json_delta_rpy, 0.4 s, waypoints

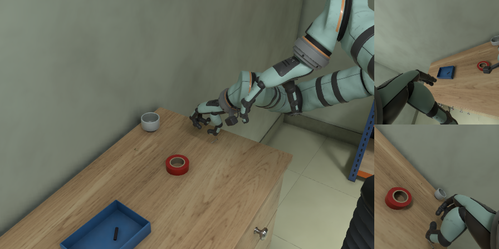R 512 -342 70, 7 -6 -100, 68 -73 10, 9, tips 15 24 90, 15 55 92, 6 36 62. L 461 -84 300, 0 0 -100, -100 0 0, 81, tips 13 10 103, 18 -89 104, 3 -90 105. Camera 744 478 719, -18 -79 -59, -98 22 0

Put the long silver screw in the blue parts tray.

{"right": {"position": {"x": -52.7, "y": -47.2, "z": -20.1}, "rotation": {"roll": 3.6, "pitch": 4.5, "yaw": -9.6}, "thumb": {"thumb_x": 0.0, "thumb_y": -0.1, "thumb_z": 0.0}, "middle": {"middle_x": -0.8, "middle_y": 0.1, "middle_z": -0.5}}, "left": {"position": {"x": 0.1, "y": 0.0, "z": 0.0}, "rotation": {"roll": 0.0, "pitch": -0.1, "yaw": 0.0}}}
